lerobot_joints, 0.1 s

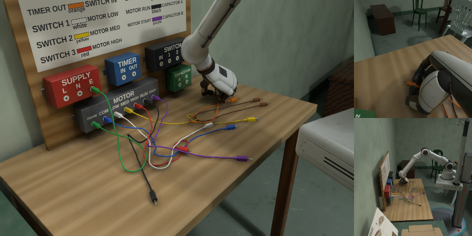R joints -17 55 87 146 -61 15, 726 36 1, 50 -5 -86, -38 -91 -17, 4, tips 24 49 153, 25 85 155, 9 65 88, -14 61 78, -32 60 71. Torso joints 576. Base. Camera -189 637 497, 79 -37 -48, -44 -90 -4
{"j1.pos": -17.3, "j2.pos": 54.9, "j3.pos": 86.7, "j4.pos": 145.6, "j5.pos": -60.9, "j6.pos": 15.4, "grip.pos": 3, "thumb_x.pos": 24.4, "thumb_y.pos": 49.3, "thumb_z.pos": 153.4, "index_x.pos": 25.4, "index_y.pos": 84.7, "index_z.pos": 155.3, "middle_x.pos": 9.3, "middle_y.pos": 64.8, "middle_z.pos": 87.6, "ring_x.pos": -14.3, "ring_y.pos": 61.4, "ring_z.pos": 78.5, "little_x.pos": -32.1, "little_y.pos": 60.3, "little_z.pos": 71.2, "t1.pos": 576.2, "forward.pos": 0.0, "left.pos": 0.0, "turn_left.pos": 0.0}

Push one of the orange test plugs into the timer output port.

{"j1.pos": -16.8, "j2.pos": 54.1, "j3.pos": 87.8, "j4.pos": 145.4, "j5.pos": -58.8, "j6.pos": 14.7, "grip.pos": 8, "thumb_x.pos": 24.4, "thumb_y.pos": 45.3, "thumb_z.pos": 154.0, "index_x.pos": 24.5, "index_y.pos": 91.4, "index_z.pos": 156.3, "middle_x.pos": 8.8, "middle_y.pos": 63.0, "middle_z.pos": 98.2, "ring_x.pos": -14.3, "ring_y.pos": 58.5, "ring_z.pos": 85.8, "little_x.pos": -30.5, "little_y.pos": 56.5, "little_z.pos": 80.0, "t1.pos": 576.1, "forward.pos": 0.0, "left.pos": 0.1, "turn_left.pos": 0.0}
